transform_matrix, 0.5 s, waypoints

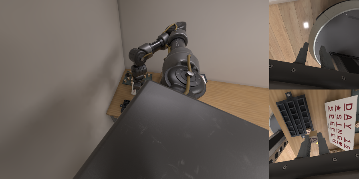R 290 -427 1013, 1 0 -100, 34 -94 0, 19. L 73 254 480, 0 0 -100, 0 -100 0, 30. Base. Head -58 53. Camera 89 -63 1572, 32 -51 -79, -85 -53 0
right matrix: 0.940 0.342 0.006 0.290 0.342 -0.940 0.001 -0.427 0.006 0.001 -1.000 1.013; gripper: 0.019
left matrix: 1.000 -0.001 -0.004 0.073 -0.001 -1.000 0.004 0.254 -0.004 -0.004 -1.000 0.480; gripper: 0.030
base: 0.000 0.000 0.000
head: -1.010 0.919

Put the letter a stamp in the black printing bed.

right matrix: 0.940 0.341 0.005 0.275 0.341 -0.940 0.005 -0.400 0.007 -0.003 -1.000 0.921; gripper: 0.009
